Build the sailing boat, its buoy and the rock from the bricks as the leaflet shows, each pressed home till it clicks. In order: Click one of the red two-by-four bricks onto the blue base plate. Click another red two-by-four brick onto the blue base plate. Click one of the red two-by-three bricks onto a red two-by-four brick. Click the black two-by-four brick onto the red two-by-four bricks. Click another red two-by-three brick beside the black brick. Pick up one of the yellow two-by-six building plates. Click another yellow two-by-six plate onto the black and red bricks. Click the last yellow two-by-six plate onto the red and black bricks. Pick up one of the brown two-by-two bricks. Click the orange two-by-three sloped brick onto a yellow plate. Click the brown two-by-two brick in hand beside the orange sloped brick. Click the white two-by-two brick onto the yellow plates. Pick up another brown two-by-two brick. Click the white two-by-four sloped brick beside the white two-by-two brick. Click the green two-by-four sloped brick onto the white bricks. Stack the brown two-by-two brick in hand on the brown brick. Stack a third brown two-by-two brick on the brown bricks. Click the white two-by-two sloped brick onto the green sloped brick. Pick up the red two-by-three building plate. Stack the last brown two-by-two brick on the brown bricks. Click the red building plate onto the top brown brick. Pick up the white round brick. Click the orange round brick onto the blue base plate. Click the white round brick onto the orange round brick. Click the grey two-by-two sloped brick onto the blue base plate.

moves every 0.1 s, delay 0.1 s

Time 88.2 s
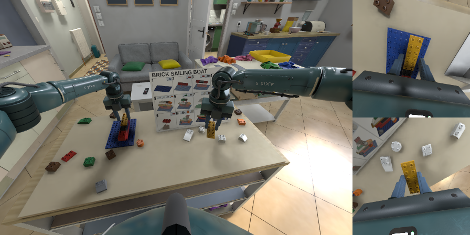C540 R537598345500600501597500476030e596529299 L431608374500600501599500516041e410542303 E500540

L502480491499517500500
L502481489500517500500
L502481488500518500500
L503481488500518500500
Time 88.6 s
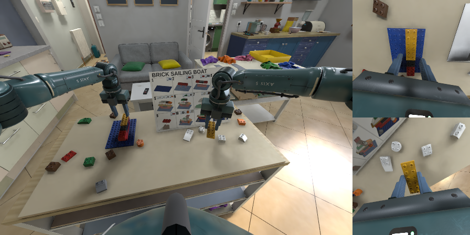C540 R537598345500600501597500476030e596529299 L432600371500600500600500493046e406537301 E500540

L504482488500518500500
L503482488500517500500
L502485490499514500500
L502488492499509500500
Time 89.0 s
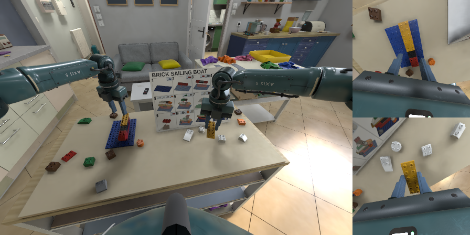C540 R537598345500600501597500476030e596529299 L433591365500600501594501466046e401533298 E500540

L501493496500504500500
hold
L500500500
hold
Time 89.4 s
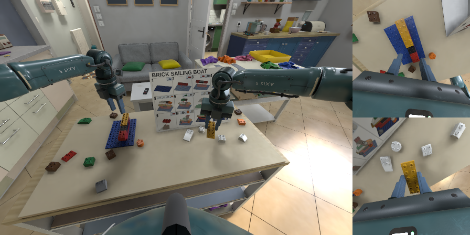C540 R537598345500600501597500476030e596529299 L434588363499600500591501458046e400532297 E500540

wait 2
B500501504
B500504515
B500508531
B499512547
